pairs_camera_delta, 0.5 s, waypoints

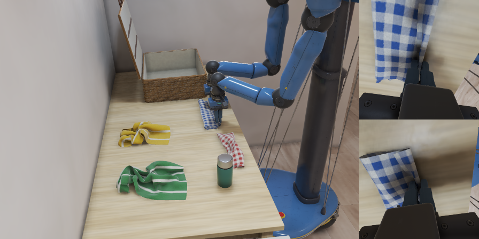R 187 -84 1865, 6 85 52, 99 -10 4, 8. L 199 1 1721, 7 86 51, 99 -11 5, 7. Base. Camera 926, -6 -85 -52

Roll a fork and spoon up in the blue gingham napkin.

R: position x=+1 y=+0 z=+0 rotation rx=+0.3 ry=+1.5 rz=-2.6 grip=+12 | L: position x=+1 y=+0 z=+1 rotation rx=+0.4 ry=+1.6 rz=-2.2 grip=+13 | base forward=+0 left=+0 turn_left=+0.0
